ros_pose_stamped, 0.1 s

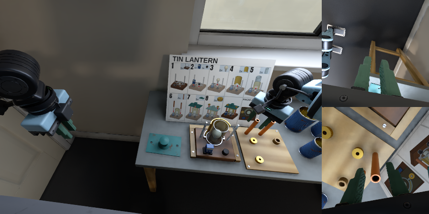R 566 -336 96, 1 0 -100, 67 74 1, 38. L 391 304 206, 0 1 -100, 100 7 0, 17. Base. Head 6 50. Camera 199 8 583, 64 7 -77, 11 -99 0
right_pose: {position: {x: 0.5658, y: -0.3361, z: 0.0963}, orientation: {x: 0.362, y: 0.932, z: 0.001, w: 0.004}}
right_gripper: {position: 0.0376}
left_pose: {position: {x: 0.3908, y: 0.3037, z: 0.2058}, orientation: {x: -0.681, y: -0.733, z: -0.004, w: 0.000}}
left_gripper: {position: 0.0166}
base: {forward: 0.0000, left: 0.0000, turn_left: 0.000}
head: {pan: 0.107, tilt: 0.871}

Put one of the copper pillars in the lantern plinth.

right_pose: {position: {x: 0.5657, y: -0.3363, z: 0.0966}, orientation: {x: 0.362, y: 0.932, z: 0.002, w: 0.004}}
right_gripper: {position: 0.0000}
left_pose: {position: {x: 0.3908, y: 0.3037, z: 0.2057}, orientation: {x: -0.681, y: -0.733, z: -0.004, w: 0.000}}
base: {forward: 0.0000, left: -0.0001, turn_left: 0.000}
